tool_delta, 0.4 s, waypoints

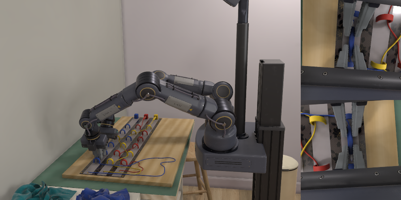R -249 636 1507, -17 88 -45, -97 -7 22, 10. L -260 635 1464, 8 93 37, 97 0 -22, 10. Base. Camera 1478, -1 25 97, 100 3 0

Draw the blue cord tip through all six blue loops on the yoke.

R500500500500500500531 L500500500500500500490 B500500500
